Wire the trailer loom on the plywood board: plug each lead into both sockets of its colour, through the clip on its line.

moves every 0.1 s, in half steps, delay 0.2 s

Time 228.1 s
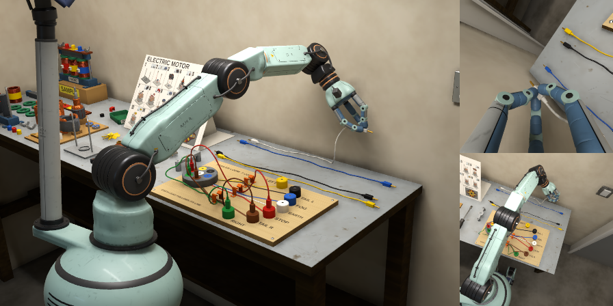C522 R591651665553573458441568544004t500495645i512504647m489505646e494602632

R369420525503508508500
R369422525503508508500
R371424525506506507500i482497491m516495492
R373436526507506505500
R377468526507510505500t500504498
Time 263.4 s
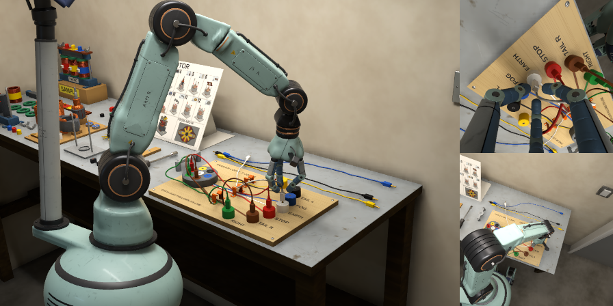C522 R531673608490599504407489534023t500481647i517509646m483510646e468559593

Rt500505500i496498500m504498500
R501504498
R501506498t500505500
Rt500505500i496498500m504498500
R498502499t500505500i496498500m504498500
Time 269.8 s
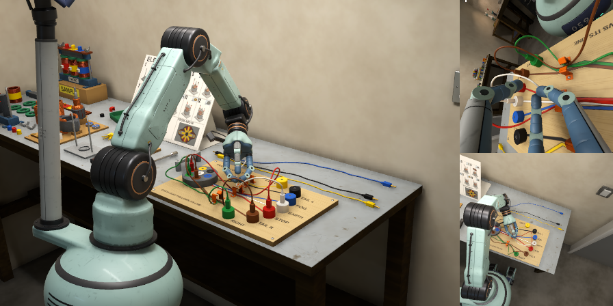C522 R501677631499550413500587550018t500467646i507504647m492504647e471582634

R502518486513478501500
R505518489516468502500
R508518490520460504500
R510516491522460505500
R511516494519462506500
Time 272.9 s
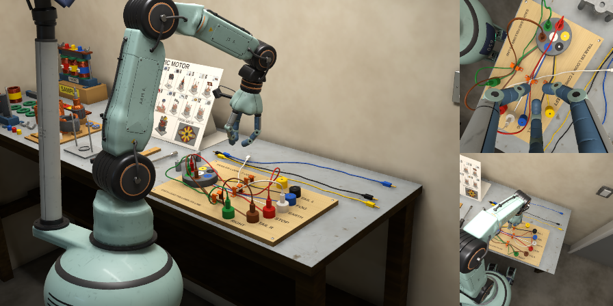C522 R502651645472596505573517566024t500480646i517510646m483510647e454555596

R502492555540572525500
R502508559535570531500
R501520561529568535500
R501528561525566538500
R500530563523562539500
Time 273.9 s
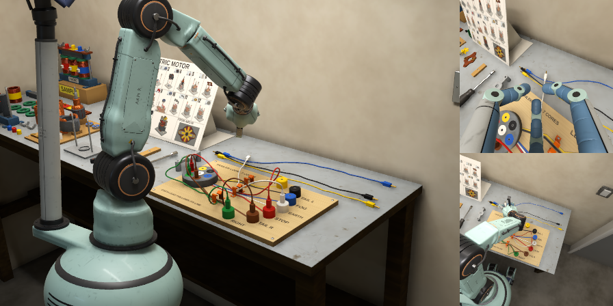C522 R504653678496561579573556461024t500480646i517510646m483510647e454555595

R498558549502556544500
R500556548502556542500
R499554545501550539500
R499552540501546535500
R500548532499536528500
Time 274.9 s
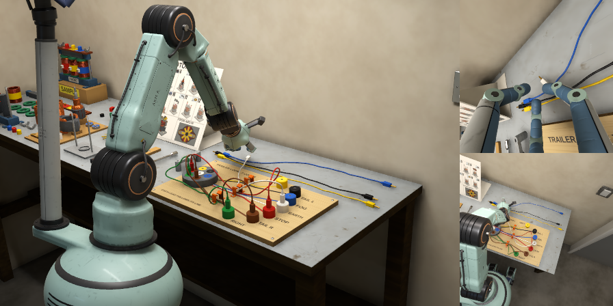C522 R506679699523564573480576439024t500480646i517510646m483510647e464565616

R502520505
R501514503
hold
hold
hold
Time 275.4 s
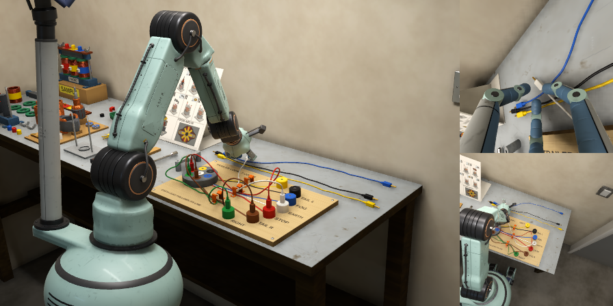C522 R507686701523564573480577439024t500480646i517510646m483510647e467570620

R501502503
R503504508498498499500
R503504510
R503504510500498500500
R505504509
R505504509501498498500
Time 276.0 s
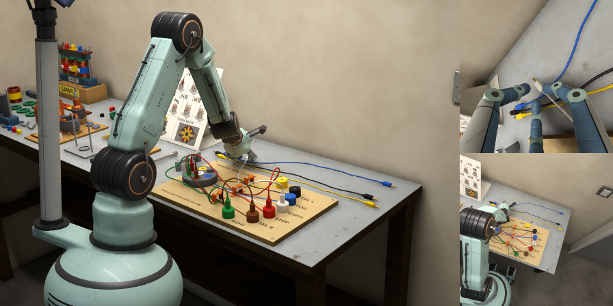C522 R507687702522565573481576438024t500480646i517510646m483510647e468570621

R504504510
R503506510500498500500
R503506508500496500500
R505504509
R503504508
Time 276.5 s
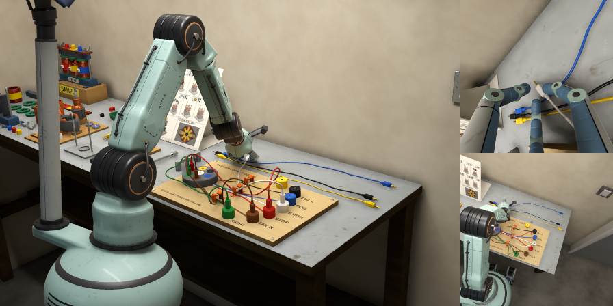C522 R508688705521564573482576438024t500480646i517510646m483510647e469572623

R500508504
R500510500
R500508500
R500506500
R500506500
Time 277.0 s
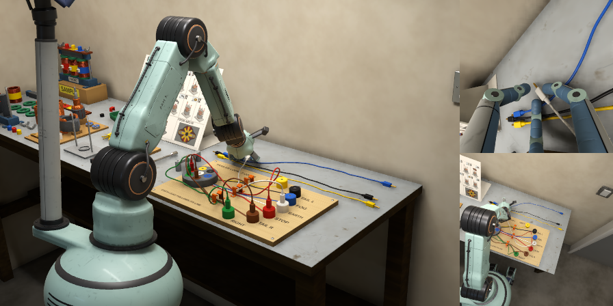C522 R509690706520564574484577438024t500480646i517510646m483510647e470574625

R500508500
R500498500
Ri500502501
R501500503i500501501m500503501
hold
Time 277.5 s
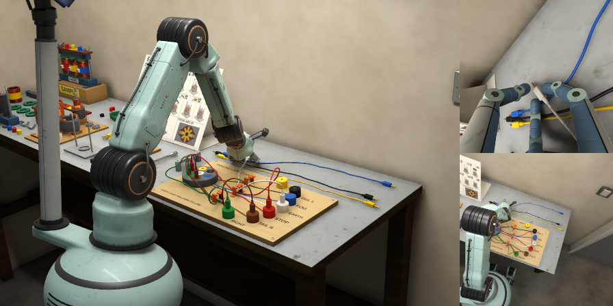C522 R509690706520564574483577438023t500480646i517509646m483508646e470574625

hold
hold
R500504500t500505500i495497500m504498500
hold
R502506501t500505500i495497500m505498500
R502508501t500505500i494497499m505498500
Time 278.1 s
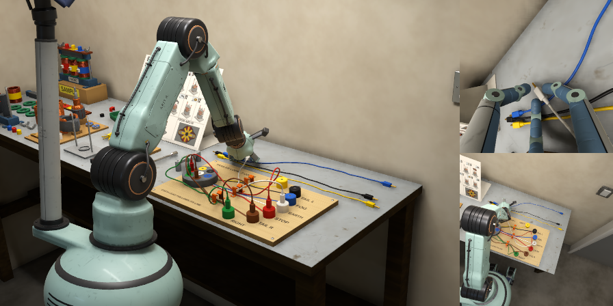C522 R508691706520564574483577438021t500482647i516509647m484508647e470574625

Rt500505500i495498500m505499500
R502506501t500505500i494498500m506499500
R501506503t500505500i498501499m503502499
Rt500505500
Rt500501499i496500498m505501498
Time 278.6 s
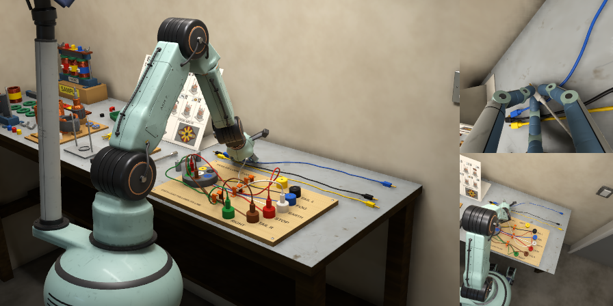C522 R509691706520564574483577438009t500490647i511504648m486504648e471575626

Rt500504497i490496496m510498496
Rt500508495i485493493m515494493
Rt500510494i483492491m518493491
hold
R500504500t500509495
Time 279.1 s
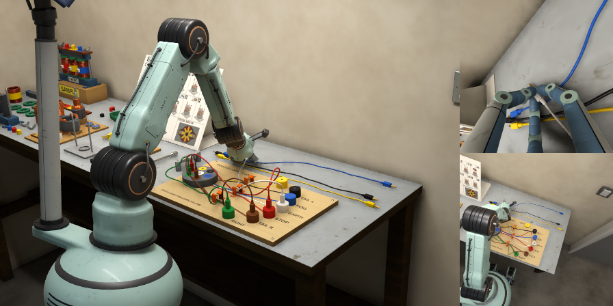C522 R509692706520564574483577438006t500492646i510504647m487503646e471575626

hold
hold
R500486500
R501470498499498502500
R498458495498498506500
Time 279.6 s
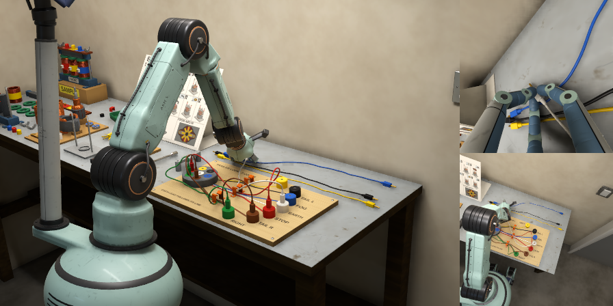C522 R509691706521564574483577438005t500492645i510503647m487503646e471575626

R492454488496496509500
R487454480495492513500
R482462471491492516500
R479466468486492514500
R476466464480490511500
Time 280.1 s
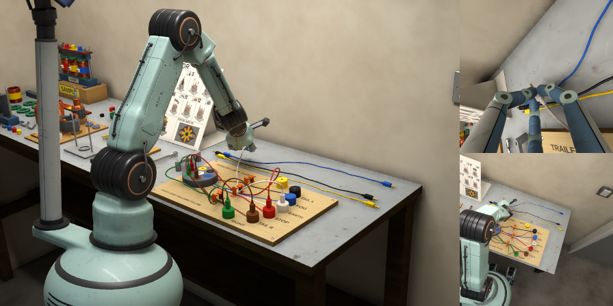C522 R505679702510569572480572434005t500493645i510503647m488503647e466566616

R476466464476492505500
R473468465476494501500
R471468465475494498500
R468470461473492498500
R461472452464486503500
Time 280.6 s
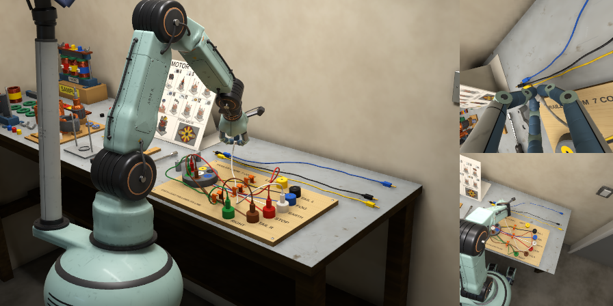C522 R499671692503581558481558420005t500493645i510503647m488503647e459560608

R454478443451480508500
R448484431429474510500
R442490425410472509500
R438498436399474498500
R436506457404476487500
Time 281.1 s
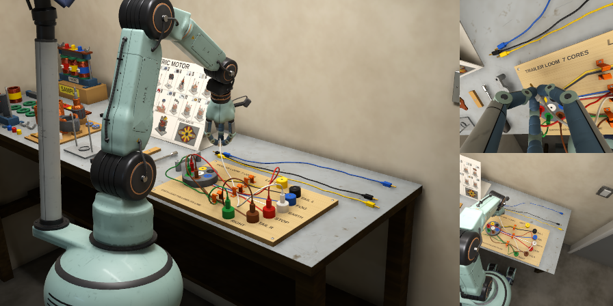C522 R486666675492599514496513401005t500493645i510504647m488503647e453557603

R440518478424482486500
R451530493448490490500
R470536499472496495500
R485536500487498499500
R494526500
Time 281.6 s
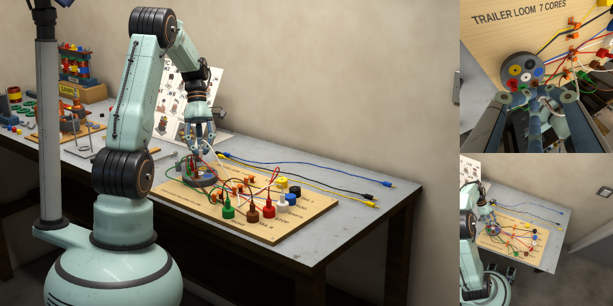C522 R472669665505585448509448415005t500493645i510504647m488503647e452567624

R497516501
R498510499
R500504500
hold
hold
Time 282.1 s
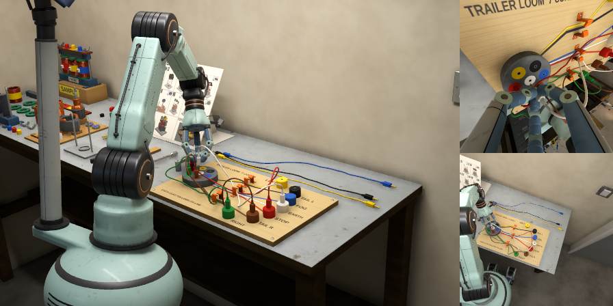C522 R471675664505584446509445417005t500493645i510504647m488504647e453571630

hold
R501504498499500497500
R502508496498500495500
R501512498497500497500
R500512500
R500512500
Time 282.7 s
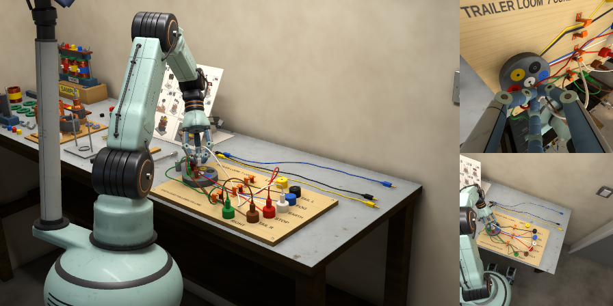C522 R472675664507583445508445417005t500493645i510504647m488504647e453571630

R500510500
R500510500
R500512500
R500514500
R500514500
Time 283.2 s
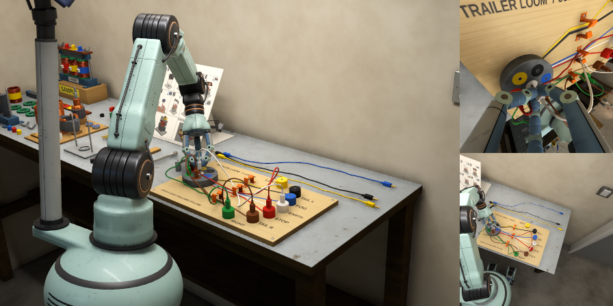C522 R472678664507583444508444418004t500494645i510504647m488504647e453573632

R500510500
R500508500
hold
hold
R500500500
R498496499504500500500t500504498i487494493m514495493
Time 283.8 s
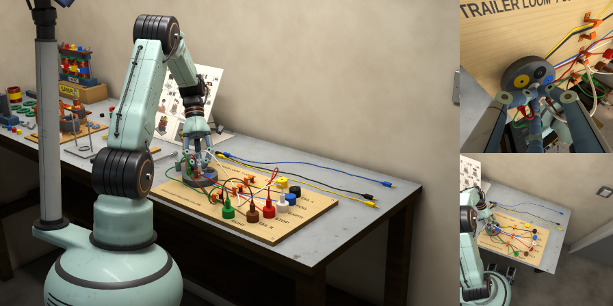C522 R471680664507583444508444418004t500494644i510504647m488504647e453573633

R499490497513500501500t500496501i496500497m505500497
R500482496521500502500t500489502i504505499m498504499
R500476494529500503500t500487502i506506500m496506500
R499476491535500505500i506507500m496506500
R500480489536500506500m496506500
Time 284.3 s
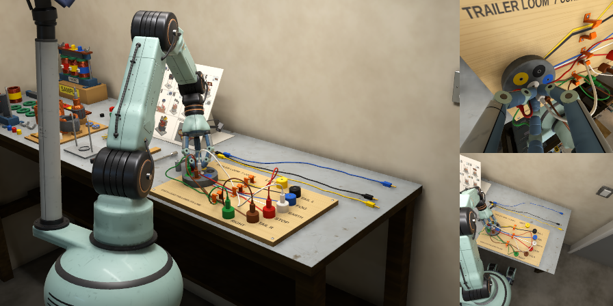C522 R471678664506587452508452413008t500491645i512504647m487505646e452569627

R498484488537498504500t500499500i501501500m496505501
R500490489533498505500m496505501
R499494491526500504500
R500498496514500502500m497503501
R501498498504500500500m498502501
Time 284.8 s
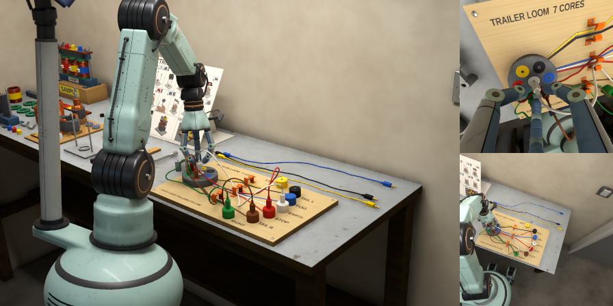C522 R471674662502599485510485402023t500481647i517510647m483510646e449557605

Rm501499500
Rm502498500
Rt500505500i496497500m504496500
R500502500499500502500m504497500
R499504502t500505500i496497500m504497500
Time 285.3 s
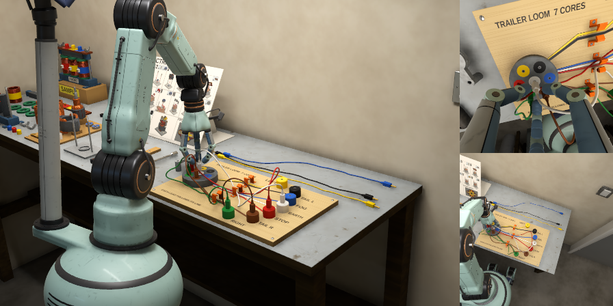C522 R471673662502599490510489401024t500481647i517510647m482511647e449556604

Rt500505500i495497500m505497500
R500502500t500505500i495498500
Rt500505500i495498500m505497500
R500504500t500505500i495497500m505497500
R500506500t500505500i495497500m505497500
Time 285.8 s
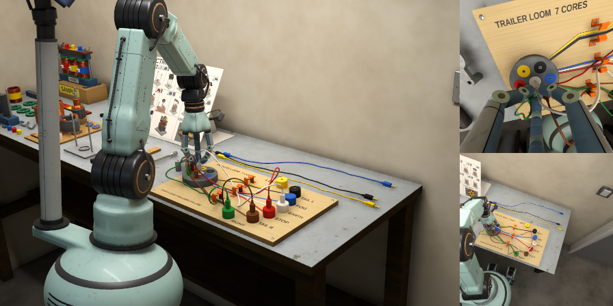C522 R471674662501599489510489401010t500488647i511506647m488507647e449557605

R500510500t500500499i500499499
R500512500t500506497i493495496m507495496
R500516500t500510495i488492493m512493493
R500518500t500511495i486492493m512493492
R500518500t500511495i486492492m513492492
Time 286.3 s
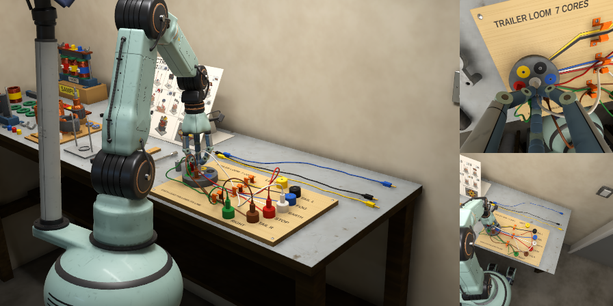C522 R471675662501599489510489401004t500491647i509505647m491505648e449557605

Rt500511494i485491491m514492491
Rt500512494i484491491m515491491
Ri484490490m516491490
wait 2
R500504500t500506495i490494493m510494493
R500496500t500496498i501500497m499500497
R500486500t500488499i508505499m492504499
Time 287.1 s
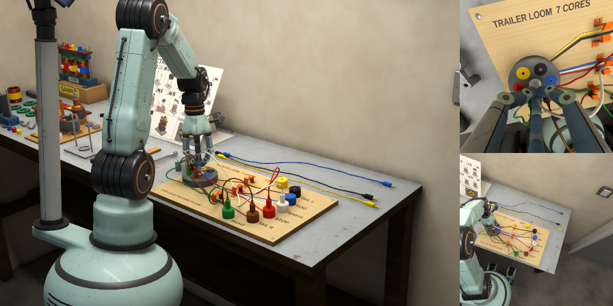C522 R471676662501599489510489401002t500493647i508505647m492505647e449557606

R498472499502500501500t500488500i510506500m491506500
R493462486m491506501
R489456469i505503501m495503501
R484442459t500499501m499501501
R488430456498496499500i499500500
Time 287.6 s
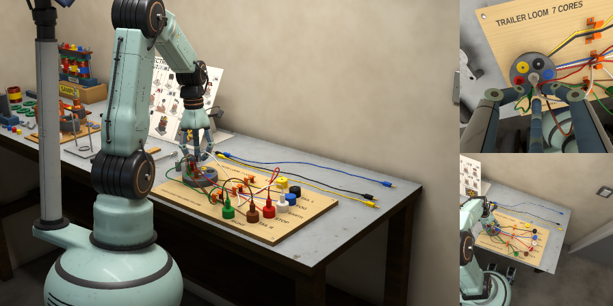C522 R470670660501599490510490401024t500480646i517510646m483510646e448556602

R508426464498482499500t500501500i499500500
R533432477497468497500
R567446490495446496500
R596460498491426494500
R612472500488416493500
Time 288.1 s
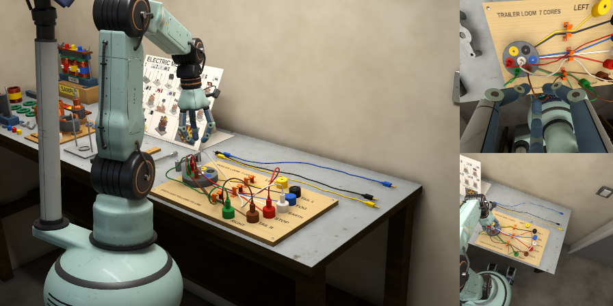C522 R474651651504599490528489405024t500480646i517510647m483510647e442551585

R618480502483410493500
R618488502476408495500
R623496500471406497500
R625508501469404502500
R625516501465406505500
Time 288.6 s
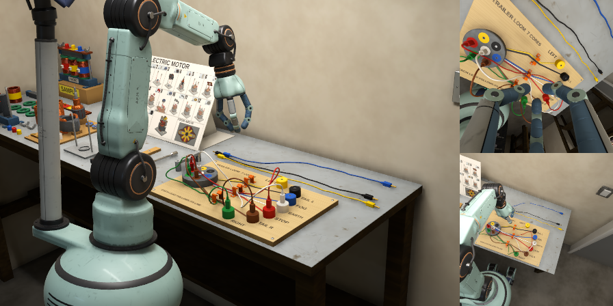C522 R509645651519597483591476467024t500480646i517510647m483510647e449554596

R625522501460406508500
R622524502459406509500
R626524504458404513500
R624524503457408515500
R624530503455410516500
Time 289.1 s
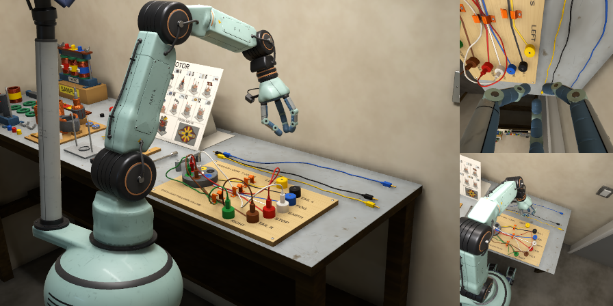C522 R543650651530591472582491557024t500480646i517510647m483510647e466564611

R621538504454410518500
R613546505453414520500
R608552505450416521500
R605556506450418523500
R603558507450420523500
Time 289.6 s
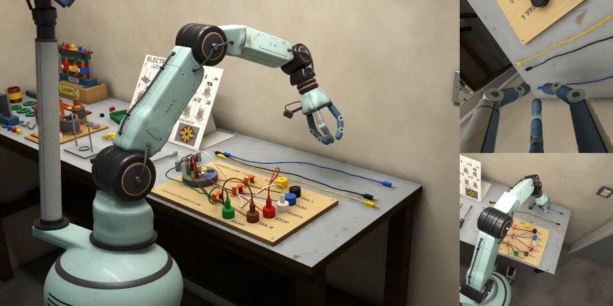C522 R572658651539584463519532593024t500480646i517510647m483510647e482578620

R600560508450422521500
R592558507454430518500
R576560503462446515500
R556560501475462509500
R535558499486478503500
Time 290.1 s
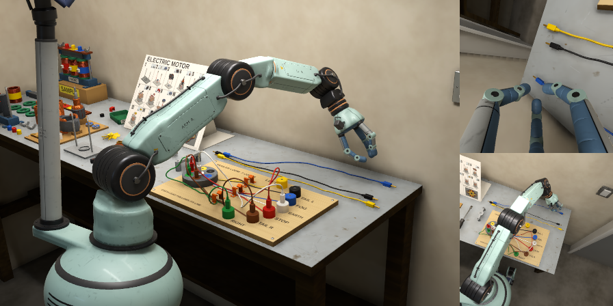C522 R601675652550575457449566555024t500480646i517510647m483510647e502608628

R519550497
R510536497500498500500
R503524497
R501512498
R500504500
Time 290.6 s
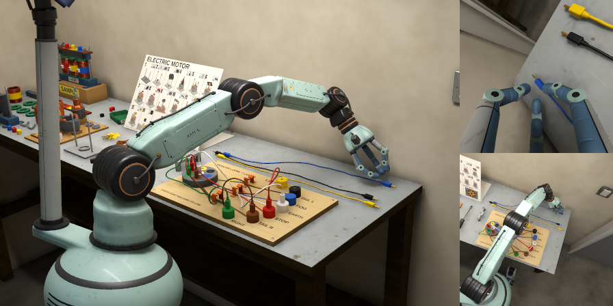C522 R606686652552574457442568546024t500480646i517510647m483510647e505617629

hold
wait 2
R503502497
R507504494
R507506492
R507504494499502497500
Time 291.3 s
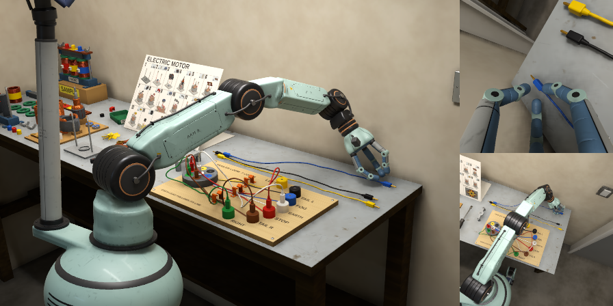C522 R607687651553574457442568546024t500480646i517510647m483510647e506618629

R507504494
R507506494
R507506492
R507506492
R504506495
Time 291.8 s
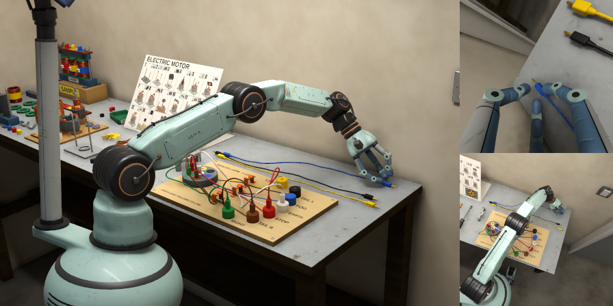C522 R609688649553573457444568546024t500480646i517510647m483510647e507620628

R501508498
R501508498
R500506500
R500506500
R500506500
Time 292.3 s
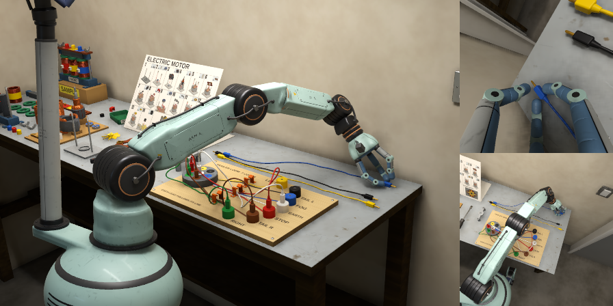C522 R610690648553573457444569546024t500480646i517510647m483510647e507621628

R500508500
R500508500
R500500500m499501500
R501498498
hold
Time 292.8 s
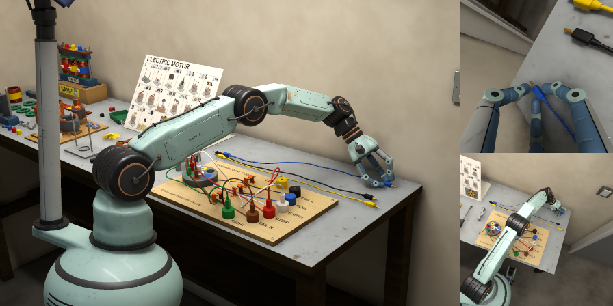C522 R610691648553573457444569546023t500480646i517509646m483509646e508622628

hold
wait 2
R500502500t500504500i496498500m504498500
R500504500
R500506500t500504500i496498500m504498500
R500506500t500504500i496498500m504498500
